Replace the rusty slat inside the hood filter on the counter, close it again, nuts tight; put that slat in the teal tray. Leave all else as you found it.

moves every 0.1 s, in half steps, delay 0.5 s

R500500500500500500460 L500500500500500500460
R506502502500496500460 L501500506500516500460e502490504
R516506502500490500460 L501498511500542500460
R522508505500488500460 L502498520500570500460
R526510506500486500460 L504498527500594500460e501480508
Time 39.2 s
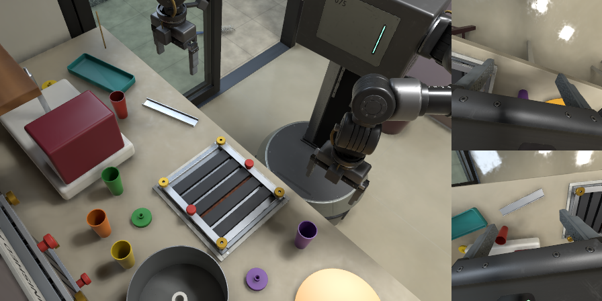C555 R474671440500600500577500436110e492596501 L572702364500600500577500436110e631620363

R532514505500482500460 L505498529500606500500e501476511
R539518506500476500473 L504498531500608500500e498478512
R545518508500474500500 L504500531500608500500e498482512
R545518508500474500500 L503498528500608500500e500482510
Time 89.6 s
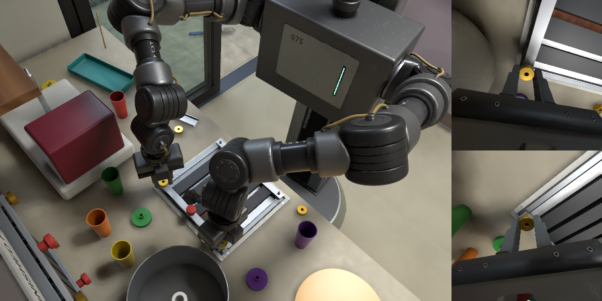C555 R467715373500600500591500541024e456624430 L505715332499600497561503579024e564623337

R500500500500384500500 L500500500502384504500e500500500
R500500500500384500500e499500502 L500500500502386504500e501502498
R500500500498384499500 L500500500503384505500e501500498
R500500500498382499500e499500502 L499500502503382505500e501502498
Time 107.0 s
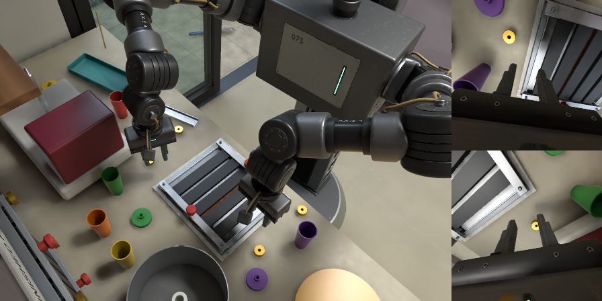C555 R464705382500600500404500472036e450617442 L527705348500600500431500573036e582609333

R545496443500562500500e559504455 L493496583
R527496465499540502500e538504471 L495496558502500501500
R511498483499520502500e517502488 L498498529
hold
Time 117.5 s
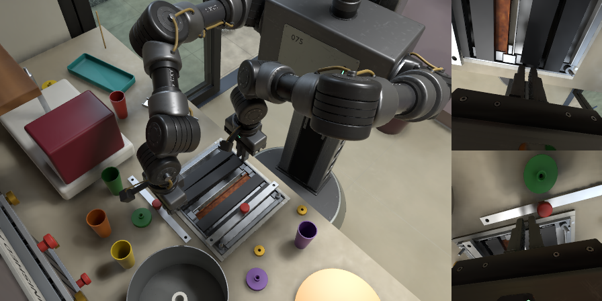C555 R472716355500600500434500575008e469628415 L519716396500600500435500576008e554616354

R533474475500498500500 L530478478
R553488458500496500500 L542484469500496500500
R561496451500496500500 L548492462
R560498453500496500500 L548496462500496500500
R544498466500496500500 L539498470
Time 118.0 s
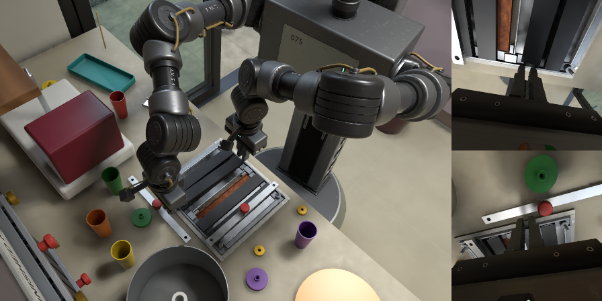C555 R472714354500600500434500575008e470627415 L520714395500600500435500576008e555614354

R529498479 L527498478500498500500
R513498490 L513498490
L504500498
hold
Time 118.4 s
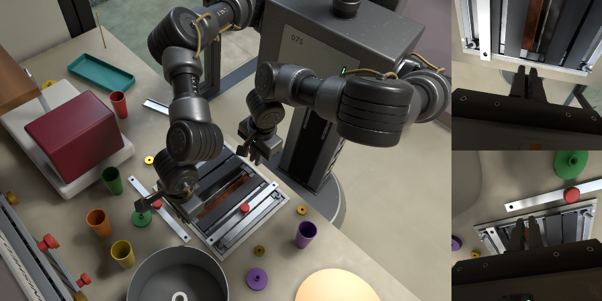C555 R483711346500600500433500574008e480627408 L529711388500600500433500574008e562611348

hold
R500514500 L500514500
R500528500 L500528500
R500534500 L498532499e483518502
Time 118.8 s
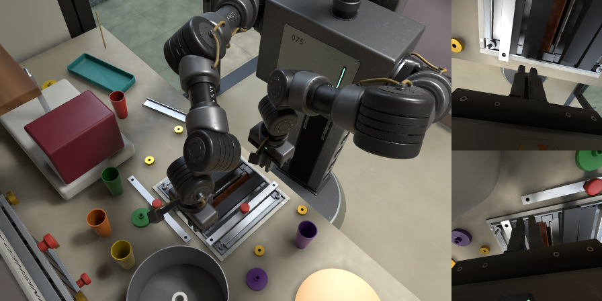C555 R489711341500600500432500573008e489629404 L534711384500600500432500573008e568610342

R500528500 L497528500
R499520502 L499520502
R500512503 L502512501
R503506502499500502500 L500506497500498500500
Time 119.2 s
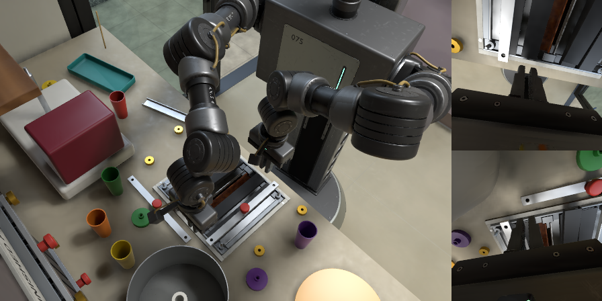C555 R489713342500600500432500573008e488630404 L534713384500600500432500573008e567611342

R505502504 L498502496
R503498505 L495500496
R503498505 L495498496
L497498498
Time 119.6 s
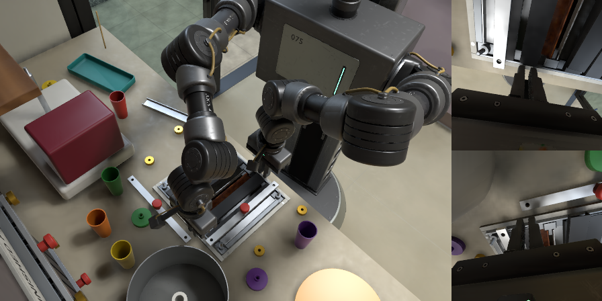C555 R489718342500600500432500573008e487633403 L534718384500600500432500573008e564615342

hold
L497500498
hold
L497498498
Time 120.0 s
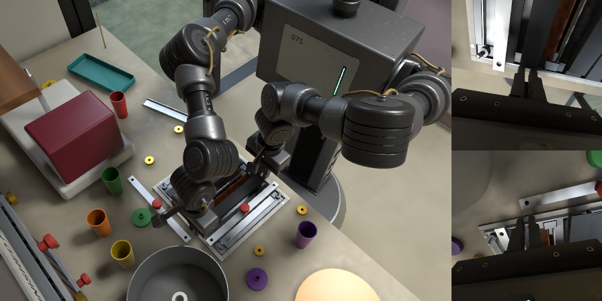C555 R489719342500600500432500573008e486633403 L533719383500600500431500572008e564616341

R503490502 L497490498
R504482501 L497480498
R505478504 L498478499
R505478504 L498476499
R502470504 L496468499
R498464506 L492462501
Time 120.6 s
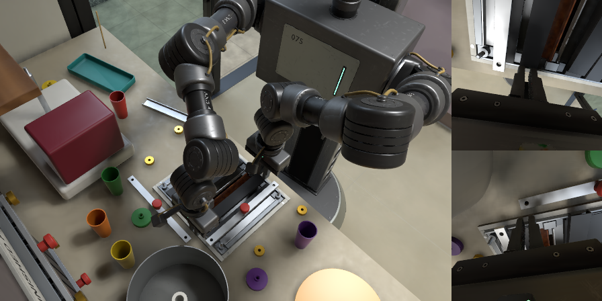C555 R489719342499600499432500573008e486633404 L533719383501600501431500572008e564616341

R484474518 L477472513
R469488529 L462488526
R460498537 L452498531
R457502538 L451500533
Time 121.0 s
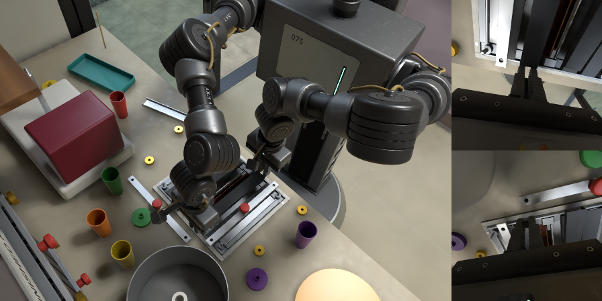C555 R489715342499600499432500573008e486630404 L533715383500600501431500572008e566613342

R460502537 L451500533e465500541
R464502536 L457502529
R473510527 L468510521
R485518516 L479516511
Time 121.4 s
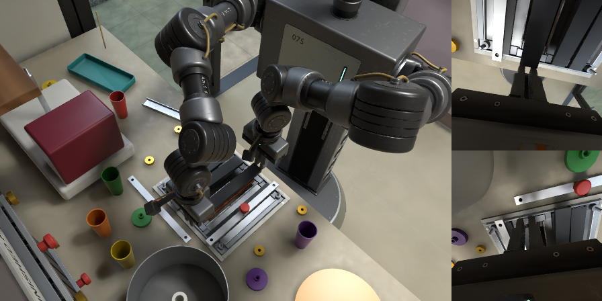C555 R486709345499600499432500573008e482626407 L529709386500600501431500572008e565610345

R495518509 L488516503
R502512504 L496508499
L498502499
R503500502
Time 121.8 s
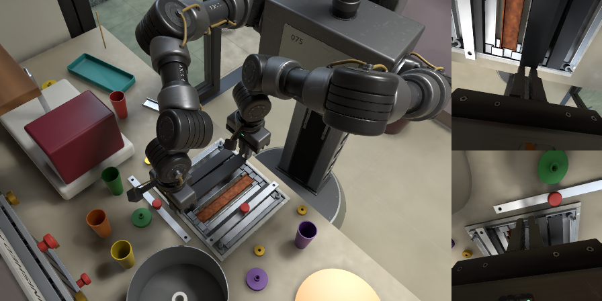C555 R476710353499600499432500573008e472625414 L520710394501600501431500572008e557611354

R497500498 L503500502
R493500492 L506500505
R495500493
hold
